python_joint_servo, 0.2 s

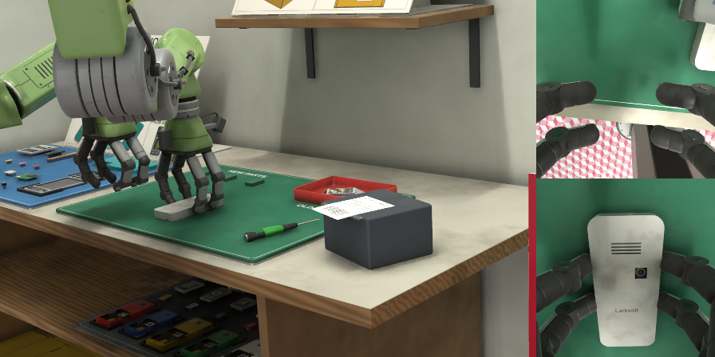R joints -41 18 47 33 138 121 -91, 482 144 845, 1 -1 -100, 1 -100 1, 45, tips 18 -30 146, 18 32 146, -18 31 146, -18 -30 146. L joints 6 -48 85 72 126 140 -145, 386 229 881, 0 0 -100, 9 -100 0, 40, tips 18 28 131, 18 -28 131, -18 -28 130, -18 28 130. Torso joints 705. Base. Camera -476 -1014 1245, 68 69 -24, 70 -71 -7
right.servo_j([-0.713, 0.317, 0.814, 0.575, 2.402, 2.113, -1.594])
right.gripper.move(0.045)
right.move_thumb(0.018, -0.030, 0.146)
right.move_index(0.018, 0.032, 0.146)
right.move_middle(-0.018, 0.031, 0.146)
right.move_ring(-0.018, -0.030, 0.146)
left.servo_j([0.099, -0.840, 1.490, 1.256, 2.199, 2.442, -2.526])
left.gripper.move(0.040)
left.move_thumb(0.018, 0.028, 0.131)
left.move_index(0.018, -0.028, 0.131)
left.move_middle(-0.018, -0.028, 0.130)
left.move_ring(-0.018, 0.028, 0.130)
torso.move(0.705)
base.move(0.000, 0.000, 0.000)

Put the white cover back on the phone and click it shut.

right.servo_j([-0.712, 0.324, 0.806, 0.572, 2.405, 2.108, -1.591])
right.gripper.move(0.032)
right.move_thumb(0.018, -0.027, 0.145)
right.move_index(0.018, 0.028, 0.146)
right.move_middle(-0.018, 0.028, 0.145)
right.move_ring(-0.018, -0.027, 0.145)
left.servo_j([0.100, -0.838, 1.488, 1.254, 2.199, 2.442, -2.526])
left.move_thumb(0.018, 0.027, 0.131)
